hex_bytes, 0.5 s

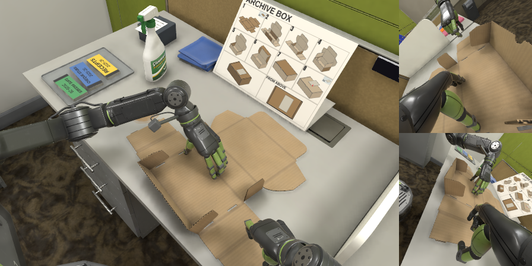R 142 737 272, -3 100 5, -38 -6 92, 35, tips 15 12 111, 15 81 111, 6 44 74, -10 40 66, -21 39 60. L 10 763 539, -1 100 1, -73 -1 68, 96, tips 15 13 123, 21 -105 125, 4 -106 125, -12 -107 121, -28 -104 102. Base. Camera 781, 1 76 65, 100 -1 0

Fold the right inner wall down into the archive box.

7F97B9836800800800A268008008008008008008008008008008008008008008008018048798027F5805000800800800800800800800800800800800800800800800800800800
